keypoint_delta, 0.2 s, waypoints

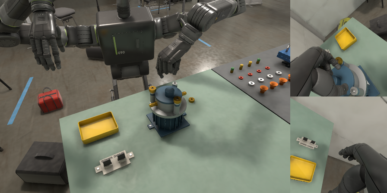R -299 288 558, 0 100 0, 17 0 -99, 96, tips 15 -12 123, 21 106 124, 4 106 125, -13 107 122, -28 104 102. L 68 401 602, 0 100 1, 93 0 36, 23, tips 15 -21 124, 16 -73 125, 6 -44 74, -10 -40 66, -21 -39 60. Base. Camera 1417, -3 65 76, 100 5 0

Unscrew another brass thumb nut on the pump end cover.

R500500501500500499500500499t500500500 L454506474506500493494500502t499500500i500500500m500500500r500499500l500500499 B500500500
